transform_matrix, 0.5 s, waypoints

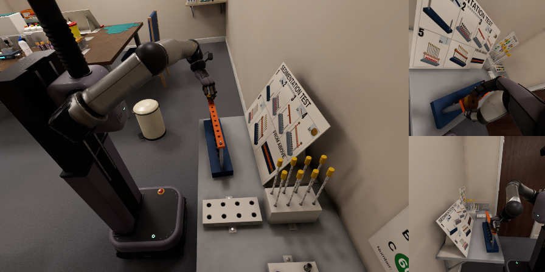R 456 140 974, 0 0 -100, 48 -88 0, 25, tips 10 20 105, 21 57 106, 6 57 105, -8 34 50. Base. Camera 470 -620 1437, -6 74 -67, 100 -1 -9
matrix: 0.875 0.484 0.000 0.456 0.484 -0.875 -0.001 0.140 0.000 0.001 -1.000 0.974; gripper: 0.025; thumb: 0.010 0.020 0.105; index: 0.021 0.057 0.106; middle: 0.006 0.057 0.105; ring: -0.008 0.034 0.050
base: 0.000 0.000 0.000

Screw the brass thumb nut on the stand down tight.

matrix: 0.265 0.964 0.000 0.457 0.964 -0.265 0.000 0.140 0.000 0.000 -1.000 0.974; gripper: 0.032; thumb: 0.011 0.018 0.105; index: 0.021 0.062 0.106; middle: 0.006 0.061 0.105; ring: -0.008 0.034 0.051
